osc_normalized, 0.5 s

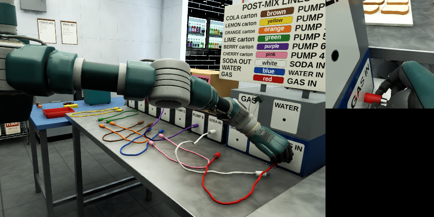R 805 -334 873, 62 1 -78, 2 -100 1, 2, tips 15 37 123, 15 63 126, 7 45 63, -10 43 56, -22 42 51. Base. Camera 97 -747 1195, 49 84 -23, 86 -50 3

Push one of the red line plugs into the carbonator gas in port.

[-0.314, 0.039, 0.204, -0.003, 0.000, 0.080, 0.75, -0.006, -0.087, 0.013, -0.010, 0.078, 0.011, 0.000, -0.010, 0.018, 0.000, -0.011, 0.012, 0.000, 0.000, 0.000, 0.002, 0.001, 0.003]
